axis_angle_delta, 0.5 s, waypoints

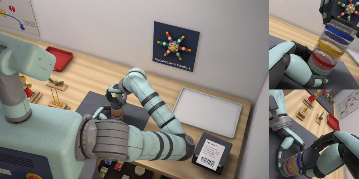R 404 -140 119, -1 -1 -100, 41 91 -1, 45, tips 14 10 104, 19 66 105, 3 68 105. L 405 -140 20, 18 -92 -34, -98 -19 -1, 43, tips 14 -12 104, 18 -67 105, 4 -68 105. Base. Camera -420 -426 1154, 65 16 -74, 23 -97 -1

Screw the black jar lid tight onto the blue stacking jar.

right position: 0.4 0.0 -0.1; rotation: 0.00 -0.01 -1.00 63.1; gripper: 2.8; thumb: 0.3 3.9 -1.2; index: -0.1 -2.5 -0.7; middle: 0.1 -1.5 -0.4
left position: 0.0 0.0 -0.2; rotation: -0.02 0.85 0.53 0.2; gripper: 2.8; thumb: 0.1 -3.8 -1.3; index: -0.1 2.5 -0.7; middle: 0.0 1.4 -0.3
base: 0.0 0.0 0.0
